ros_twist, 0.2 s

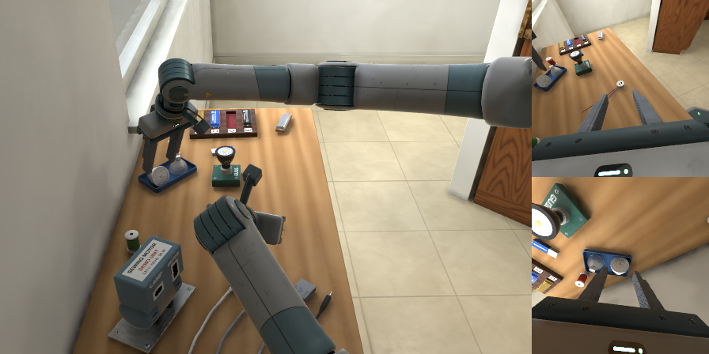R 808 -522 927, 28 -26 -92, 69 72 1, 59. L 567 -276 949, -23 -75 -62, -95 30 0, 58. Camera 582 465 1587, -2 -81 -58, -100 2 1

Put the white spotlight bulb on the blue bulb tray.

right_twist: {linear: {x: -0.036, y: 0.015, z: 0.134}, angular: {x: -0.07, y: -0.56, z: 0.11}}
right_gripper: {position: 0.059}
left_twist: {linear: {x: 0.000, y: 0.000, z: 0.000}, angular: {x: 0.00, y: 0.00, z: 0.00}}
left_gripper: {position: 0.058}
